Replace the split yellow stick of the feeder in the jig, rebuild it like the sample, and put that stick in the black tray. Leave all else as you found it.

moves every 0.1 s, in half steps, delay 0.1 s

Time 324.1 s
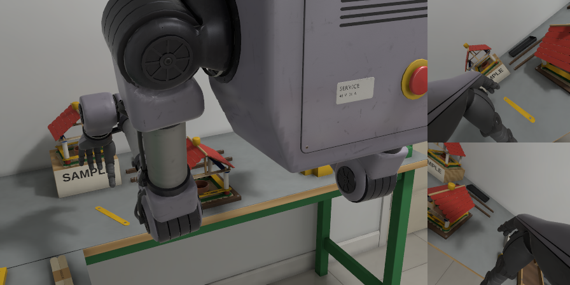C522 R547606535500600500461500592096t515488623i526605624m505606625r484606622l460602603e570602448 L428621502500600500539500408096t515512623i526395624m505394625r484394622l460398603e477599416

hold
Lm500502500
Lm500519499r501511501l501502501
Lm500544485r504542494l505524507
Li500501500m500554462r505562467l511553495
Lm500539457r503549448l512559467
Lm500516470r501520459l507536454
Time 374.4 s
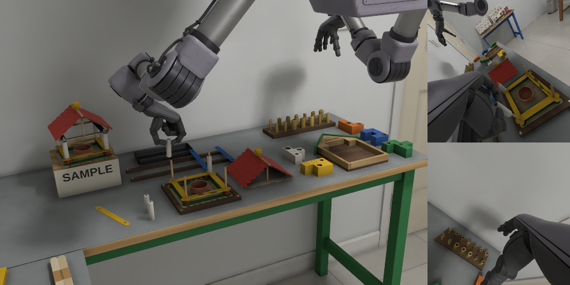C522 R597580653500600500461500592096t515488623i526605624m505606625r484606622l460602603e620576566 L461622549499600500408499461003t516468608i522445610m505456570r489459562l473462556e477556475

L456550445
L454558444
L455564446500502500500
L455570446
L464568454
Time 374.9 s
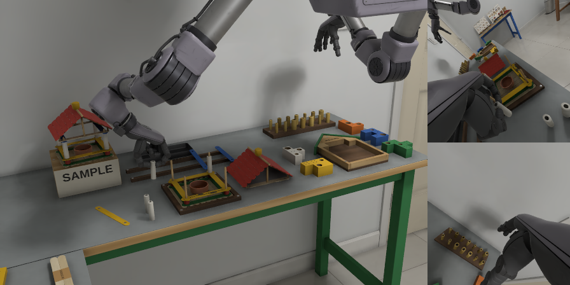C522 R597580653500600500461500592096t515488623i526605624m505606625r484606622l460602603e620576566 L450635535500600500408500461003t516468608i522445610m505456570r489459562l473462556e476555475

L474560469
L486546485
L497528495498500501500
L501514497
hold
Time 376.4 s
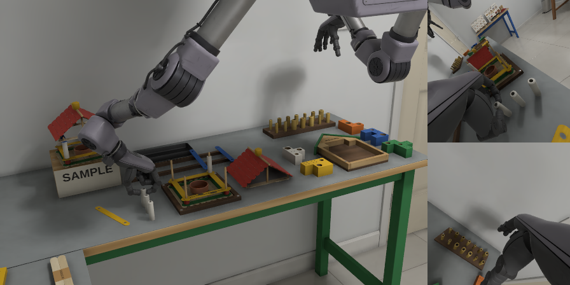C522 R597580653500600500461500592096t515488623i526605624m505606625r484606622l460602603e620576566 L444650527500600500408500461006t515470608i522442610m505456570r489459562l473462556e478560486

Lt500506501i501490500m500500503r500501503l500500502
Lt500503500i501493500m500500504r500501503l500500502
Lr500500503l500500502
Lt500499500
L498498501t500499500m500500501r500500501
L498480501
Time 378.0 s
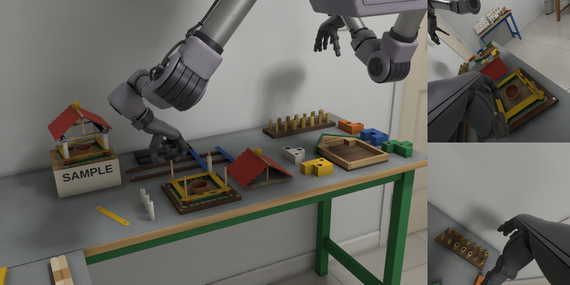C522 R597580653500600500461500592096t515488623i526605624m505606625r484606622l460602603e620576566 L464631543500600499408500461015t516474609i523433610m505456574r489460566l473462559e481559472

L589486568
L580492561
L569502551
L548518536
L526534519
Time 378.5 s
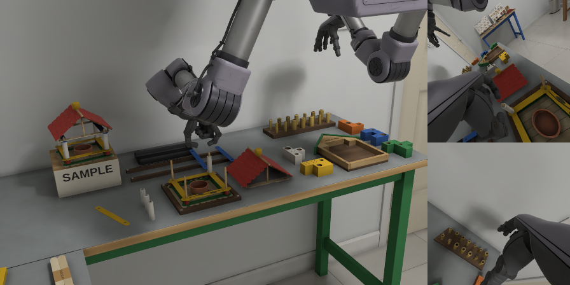C522 R598580653500600500461500592096t515488623i526605624m505606625r484606622l460602603e620576566 L488629561500600500408500461015t516474609i523433610m505456574r489460566l473462559e502574485

L509548506
L502556499
L500544500
L500526500
hold
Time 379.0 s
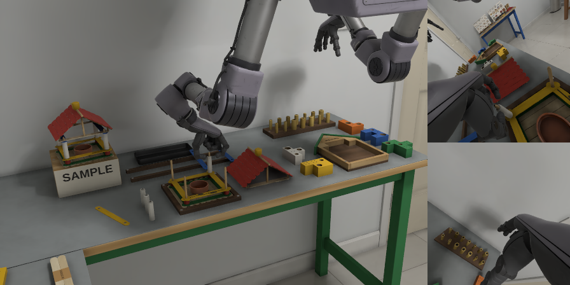C522 R598580653500600500461500592096t515488623i526605624m505606625r484606622l460602603e620576566 L490641562501600499408500461015t516474609i523433610m505456574r489460566l473462559e507576489

L500504500
hold
L500500500
Lt500499500i500502500
Lt500496500i500505500
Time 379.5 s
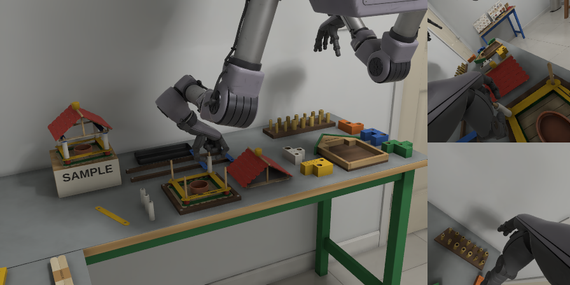C522 R597580653500600500461500592096t515488623i526605624m505606625r484606622l460602603e620576566 L490642562500600500408500461015t516474609i523433610m505456574r489460566l473462559e507576490

hold
Lt500496500i500505500
Li500505500
Lt500498500i500505500
Lt500497500i500505500
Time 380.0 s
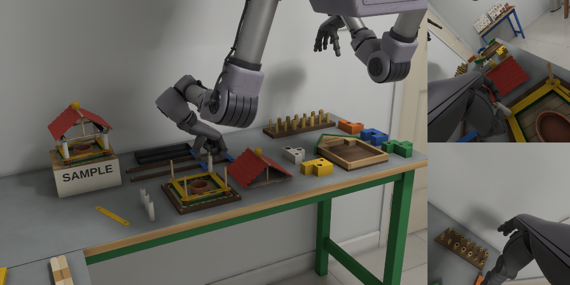C522 R597580653500600500461500592096t515488623i526605624m505606625r484606622l460602603e620576566 L490642562500600500408500461006t516469609i522441610m505456574r489460566l473462559e507576490

Lt500502500i500505500
Li500505500
Lt500498499i500501499m500500499
Lm500500498r500500498l500500498
Lt500494499i500502499m500500497r500500497
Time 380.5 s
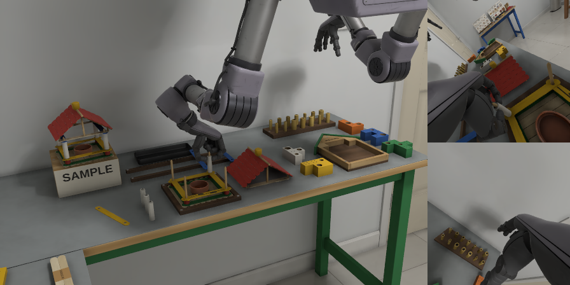C522 R597580653500600500461500592096t515488623i526605624m505606625r484606622l460602603e620576566 L490642562500600500408500461004t515470609i522445610m505456574r489460566l473462559e507576490

Lm500500497r500500497l500500498
Li500503499
Lm500500498r500499498l500499499
L500498500t501497499
L500482500i500503498
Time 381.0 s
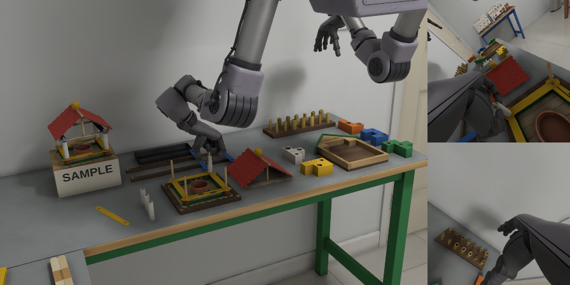C522 R597580653500600500461500592096t515488623i526605624m505606625r484606622l460602603e620576566 L490642562500600500408500461003t515468609i522445610m505456570r489459562l473462556e507576490

L500460500
L500438500
L500424500
L499426498
L493436497
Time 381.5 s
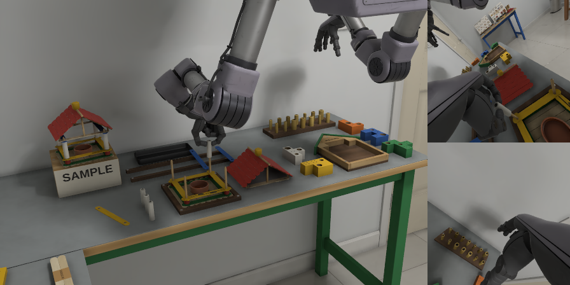C522 R597580653500600500461500592096t515488623i526605624m505606625r484606622l460602603e620576566 L490628562500600500408500461003t515468609i522445610m505456569r488459561l473461556e504575485

L478456490
L456476478
L431492465
L414500456
L407508452
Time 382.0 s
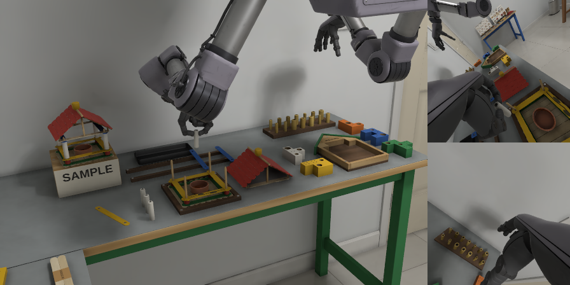C522 R598580653500600500461500592096t515488623i526605624m505606625r484606622l460602603e620576566 L479619556500600499408500461003t515468609i522445610m505456569r488459561l473461556e490567478

L409518455
L409528455
L413534457498500501500
L417544457
L424556460
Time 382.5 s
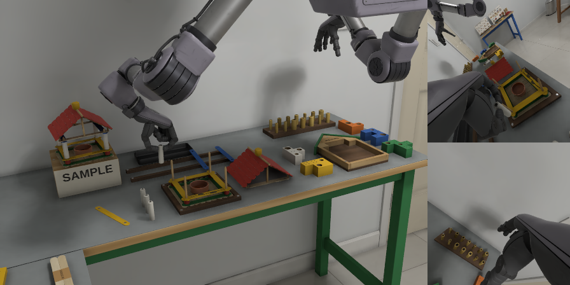C522 R597580653500600500461500592096t515488623i526605624m505606625r484606622l460602603e620576566 L454626544500600499408500461003t515468609i522445610m505456569r488459561l473461556e476555475

L432572467
L447580474
L470578486
L487568494
L497548499
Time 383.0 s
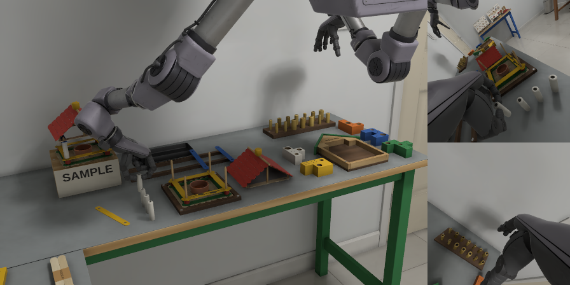C522 R597580653500600500461500592096t515488623i526605624m505606625r484606622l460602603e620576566 L440645536501600499408501461003t515468609i522445610m505456569r488459561l473461556e476559492

L501526502
L500512500
hold
hold
hold
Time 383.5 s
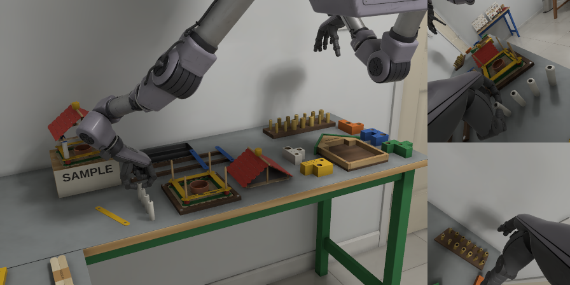C522 R597580653500600500461500592096t515488623i526605624m505606625r484606622l460602603e620576566 L440650536500600499408500461002t515468609i522445610m505456569r488459561l473461556e476560500

Lt500498500i500502499
Lt500499500i500501500
Lt500501500i500499500
hold
Lt500501500i500499500
Lt500501500i500499500
Lt500503500i500497500
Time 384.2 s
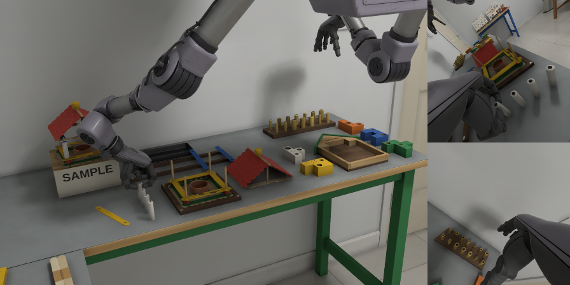C522 R597580653500600500461500592096t515488623i526605624m505606625r484606622l460602603e620576566 L440650536500600499408499461004t515469609i522444610m505456569r488459561l473461556e476560500

Lt500506500i501492500m500500502r500500501l500500501
Lt500506501i501491500m500500503r500501503l500501502
Lt500503500m500500504r500501504l500501502
Lt500500499l500501502
Lt500498499
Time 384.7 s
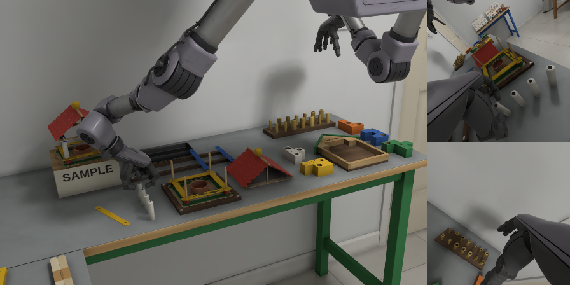C522 R597580653500600500461500592096t515488623i526605624m505606625r484606622l460602603e620576566 L440650536500600499408499461015t515475609i523434610m505456572r489460564l473462558e476560500

L500498500m500500501r500500501
L500482500
L499462498
L501446497500498500500
L510440501
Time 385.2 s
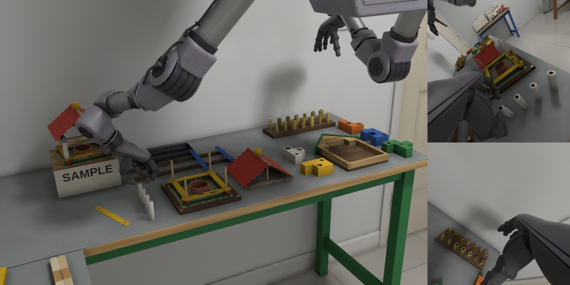C522 R597580653500600500461500592096t515488623i526605624m505606625r484606622l460602603e620576566 L440645536500600499408499461014t515473608i523434610m505456574r489460566l473463559e476559495

L537446507500496500500
L567460513500494500500
L591472514500492500500
L602478517501492502500
L603486519501490502500
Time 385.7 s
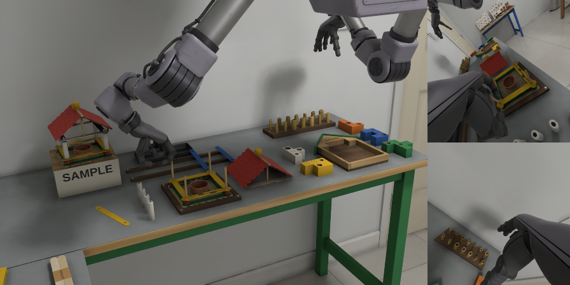C522 R597580653500600500461500592096t515488623i526605624m505606625r484606622l460602603e620576566 L455633539498600498410498456014t515473608i523434610m505456574r489460566l473463559e477556474

L606492519503490501500
L606498519502490499500
L603502519500490500500
L599508519501492502500
L590514517501492502500
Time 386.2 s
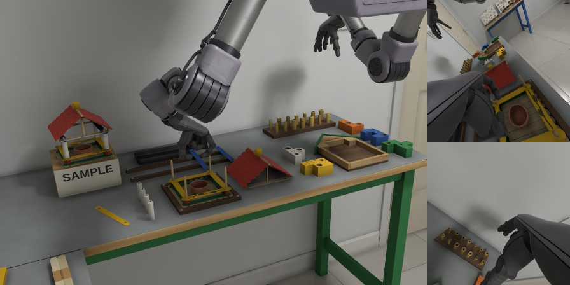C522 R597580653500600500461500592096t515488623i526605624m505606625r484606622l460602603e620576566 L484632544497600498414496448014t515473608i523434610m505456574r489460566l473463559e491562464

L567522513500494500500
L540530508500496500500
L517546504
L503560501
L500562500
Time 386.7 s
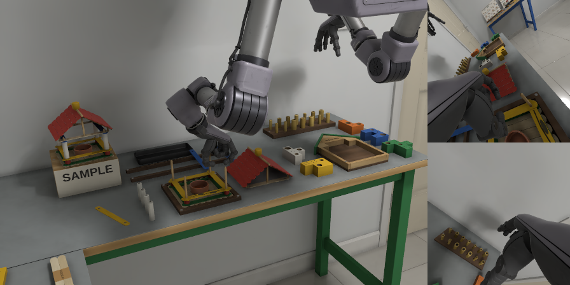C522 R598580653500600500461500592096t515488623i526605624m505606625r484606622l460602603e620576566 L497641547497600498417496445014t515473608i523434610m505456574r489460566l473463559e510572467

L500560500
L500542500
L500524500
hold
L500502500
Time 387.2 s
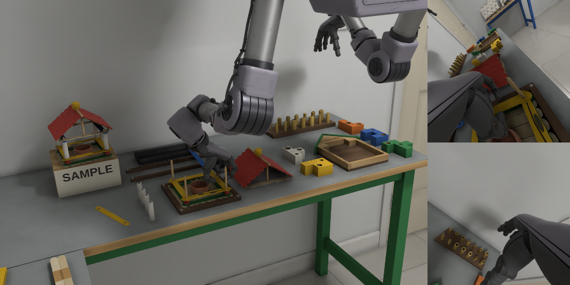C522 R597580653500600500461500592096t515488623i526605624m505606625r484606622l460602603e620576566 L497653547497600498417496445014t515473608i523434610m505456574r489460566l473463559e514575472

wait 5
Lt500497500i499504500
Lt500496500i499506500
hold
Lt500497500i499506499
Li499506499
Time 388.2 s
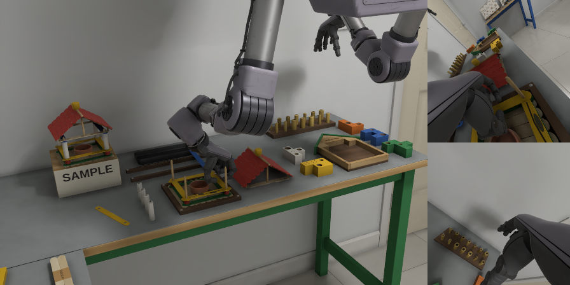C522 R597580653500600500461500592096t515488623i526605624m505606625r484606622l460602603e620576566 L497653547496600498417496445007t515470608i522439610m505456574r489460566l473463559e514575472

Lt500498500i499505500
Lt500501499i500501499
Lt501498498i500502498m500500498r500500498l500500499
Lt501497498m500500497r500500497l500500497
Lt501495499i500504499m500500497r500500497
Lm500500497r500500497l500500498
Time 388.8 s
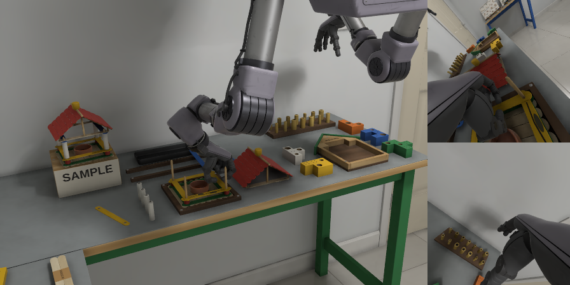C522 R597580653500600500461500592096t515488623i526605624m505606625r484606622l460602603e620576566 L497653547496600498417496445005t515470608i522443609m505456572r489460564l473463558e514575472

Lm500500497r500500497l500500498
Lm500500497r500500497l500500498
Lm500500497r500500497l500500498
L500492500
L500474500m500500497r500499498l500499499
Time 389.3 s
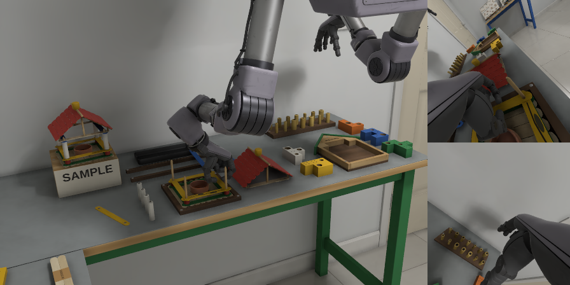C522 R597580653500600500461500592096t515488623i526605624m505606625r484606622l460602603e620576566 L497652547496600498417496445005t515469608i522443610m505456568r489460559l473463554e514575472

L500458500
L500450500
L499446498m500499499r500499499l500499499
L500446500
L500448500
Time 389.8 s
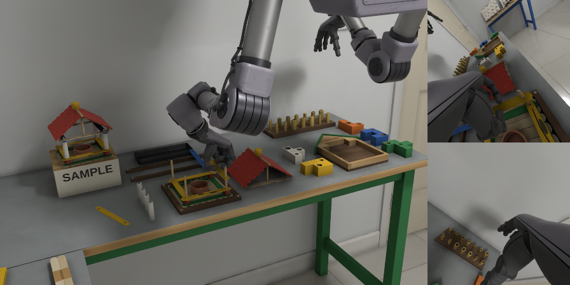C522 R597580653500600500461500592096t515488623i526605624m505606625r484606622l460602603e620576566 L497641547496600498417496445005t515469609i522443610m505456564r488459557l473461553e511572467

L500446500
L498454508
L496470521
L496486547
L492502571
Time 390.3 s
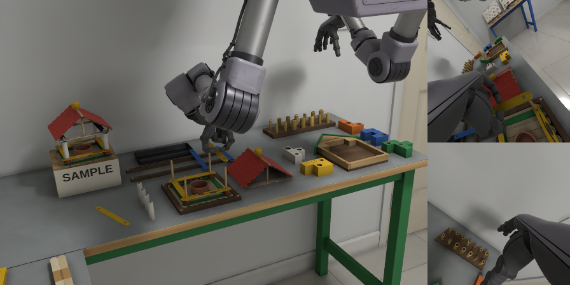C522 R597580653500600500461500592096t515488623i526605624m505606625r484606622l460602603e620576566 L496629549496600498417496445005t515469609i522443610m505455564r488458557l473461552e506570465

L491514588
L490522598501498502500
L490528602
L490532598
L489536596
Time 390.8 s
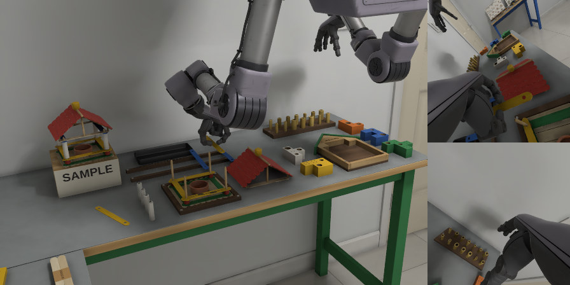C522 R598580653500600500461500592096t515488623i526605624m505606625r484606622l460602603e620576566 L494633572496600499417496444005t515469609i522443610m505455564r488458557l473461552e513578492

L488540594
L490548591
L491558585503498501500
L492562564
L495560534
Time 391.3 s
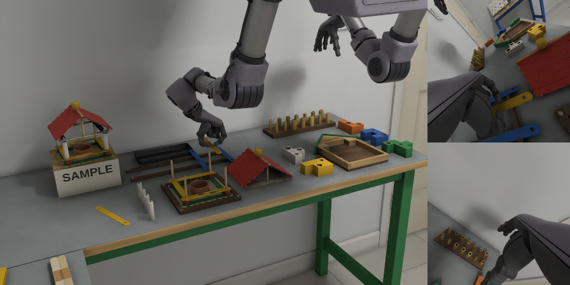C522 R597580653500600500461500592096t515488623i526605624m505606625r484606622l460602603e620576566 L491645597497600499417497444005t515469609i522443610m505455564r488458557l473461552e513575522

L498550513
L499534503
L498518501
hold
L501502497
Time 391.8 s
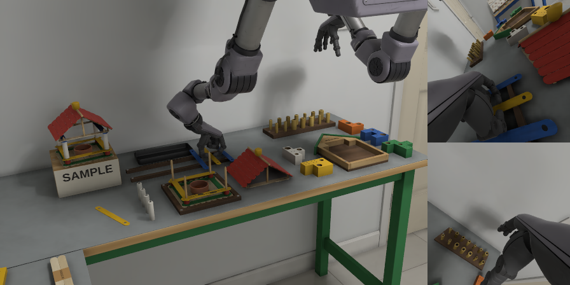C522 R597580653500600500461500592096t515488623i526605624m505606625r484606622l460602603e620576566 L490656602496600499417497444005t515469609i522443610m505455564r488458557l473461552e510570534

hold
hold
Lt500498499i500502499
Lt500500501i500501500
Lt500501500i500499500
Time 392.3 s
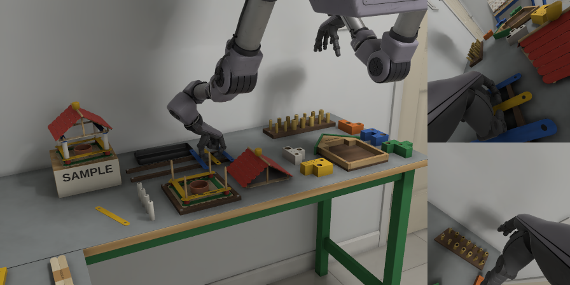C522 R597580653500600500461500592096t515488623i526605624m505606625r484606622l460602603e620576566 L490657602496600500417497444005t515469609i522443610m505455564r488458557l473461552e511570533

hold
Lt500502500i500498500
Lt500504500i500494500m500501504r500501504l500501503
Lt500506500i501491500m500500506r500501505l500501505
Lt501503500m500500506r500501506l500501505
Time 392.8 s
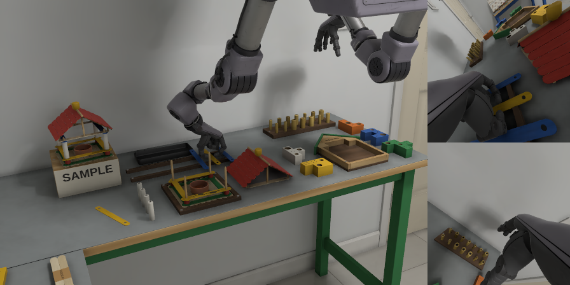C522 R597580653500600500461500592096t515488623i526605624m505606625r484606622l460602603e620576566 L490657602496600500417497444009t515472609i522441610m505456565r488458558l473461553e511570533

Lm500500505r500501505l500501504
Lt500499500m500501504r500501504
L500488500
L499470498
L494452487m500500501
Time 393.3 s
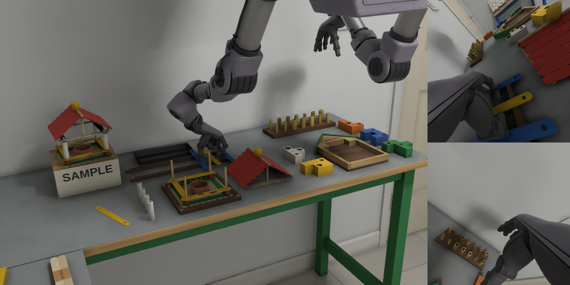C522 R597580653500600500461500592096t515488623i526605624m505606625r484606622l460602603e620576566 L490656602496600500417497444014t515474609i523433610m505457573r489460566l473463559e511570532

L488438465
L481436439
L475446417
L470454406499502498500
L468464402500502496500
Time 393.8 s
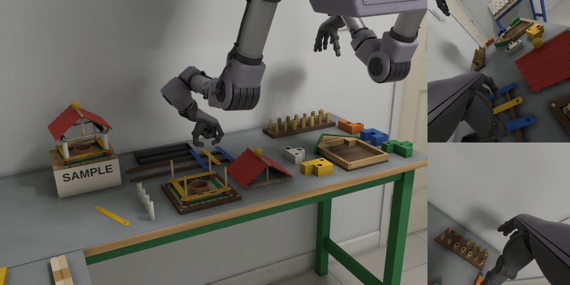C522 R598580653500600500461500592096t515488623i526605624m505606625r484606622l460602603e620576566 L486641590496600500418496443014t515474609i523433610m505457574r489460566l473463559e510576514

L465470397
L465478394
L465484394500500496500
L465488397
L464492395501502497500
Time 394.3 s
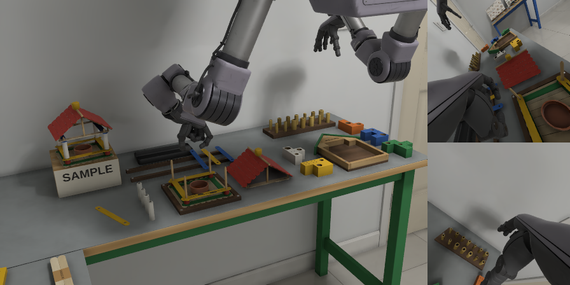C522 R598580653500600500461500592096t515488623i526605624m505606625r484606622l460602603e620576566 L477633560498600500417498444014t515474609i523433610m505457574r489460566l473463559e492568477

L468500398
L471512407
L476522430501500497500
L485538457
L493554481
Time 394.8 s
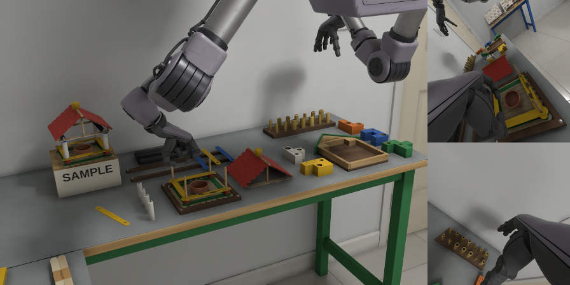C522 R597580653500600500461500592096t515488623i526605624m505606625r484606622l460602603e620576566 L470634537499600501417500445014t515474609i523433610m505457574r489460566l473463559e482554461

L501564497
L503566501
L501552502498500501500
L500534500
L500518500
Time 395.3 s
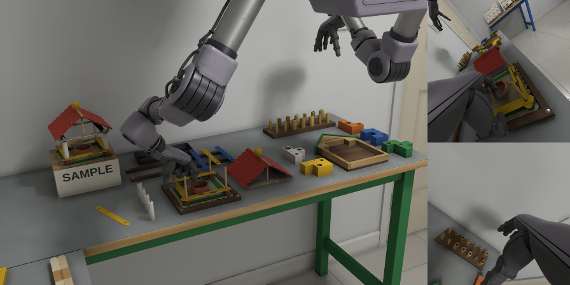C522 R598580653500600500461500592096t515488623i526605624m505606625r484606622l460602603e620576566 L469650535500600500417500445014t515474609i523433610m505457574r489460566l473463559e489563468

hold
hold
hold
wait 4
L497502499t500497500i499504500
Lt500495500i499505500
